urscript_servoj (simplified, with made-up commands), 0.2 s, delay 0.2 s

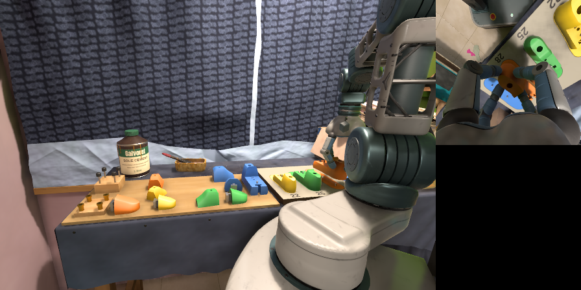R joints 122 -46 -8 128 1 61 -27, 36 -395 102, -1 1 -100, 65 -76 -1, 47, tips 0 -31 156, 26 0 156, 0 35 157, -25 0 155. Torso joints 445. Base. Camera 55 339 324, 51 -82 -25, -85 -53 1
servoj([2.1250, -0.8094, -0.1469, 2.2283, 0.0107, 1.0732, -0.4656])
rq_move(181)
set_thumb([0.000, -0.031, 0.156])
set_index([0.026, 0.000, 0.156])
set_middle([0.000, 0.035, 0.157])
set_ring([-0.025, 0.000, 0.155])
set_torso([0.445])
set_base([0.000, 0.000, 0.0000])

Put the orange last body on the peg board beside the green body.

servoj([2.1208, -0.8060, -0.1209, 2.2717, 0.0113, 0.9980, -0.4643])
rq_move(205)
set_thumb([0.000, -0.017, 0.151])
set_index([0.013, 0.002, 0.149])
set_middle([0.001, 0.012, 0.148])
set_ring([-0.014, 0.002, 0.150])
set_base([0.000, 0.000, -0.0002])
